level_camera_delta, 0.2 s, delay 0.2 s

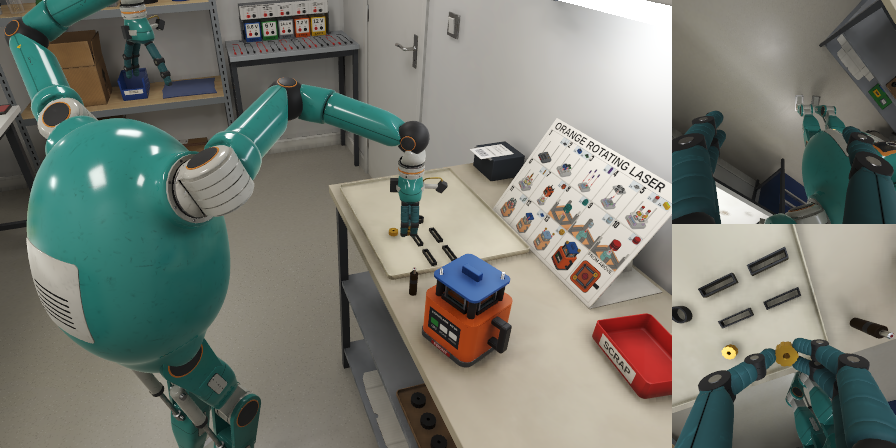R 152 675 993, 0 100 0, -8 0 -100, 16, tips 0 -16 145, 12 17 146, -12 16 146. L -510 382 1313, 0 100 0, 82 0 -57, 126, tips 0 75 145, 12 -74 147, -12 -74 147. Base. Camera 772, -2 55 83, 100 3 0

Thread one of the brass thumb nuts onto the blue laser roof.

R533437428500482501485t500509496i500493498m500493498 L500500500 B500500500
